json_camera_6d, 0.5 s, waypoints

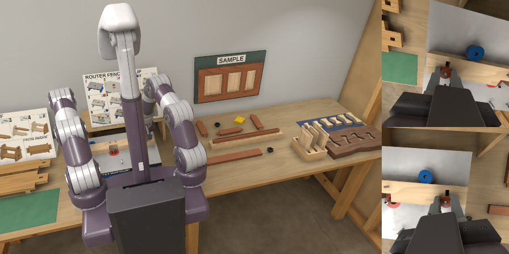R -253 57 1529, -17 59 79, 86 -30 41, 26. L -579 115 1454, 0 80 60, 96 -18 24, 26. Base. Camera 1173, 1 -80 -60
{"right": {"position": [-0.253, 0.057, 1.529], "rotation": [-0.480, -0.749, 0.457, 0.861, -0.302, 0.409], "gripper": 0.026}, "left": {"position": [-0.579, 0.115, 1.454], "rotation": [-0.294, -0.578, 0.761, 0.956, -0.176, 0.235], "gripper": 0.026}, "base": [0.000, 0.000, 0.000]}

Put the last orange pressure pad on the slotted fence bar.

{"right": {"position": [-0.252, 0.058, 1.530], "rotation": [-0.479, -0.754, 0.449, 0.861, -0.302, 0.410], "gripper": 0.039}, "left": {"position": [-0.579, 0.115, 1.455], "rotation": [-0.293, -0.580, 0.760, 0.956, -0.175, 0.236], "gripper": 0.041}, "base": [0.000, 0.000, 0.000]}
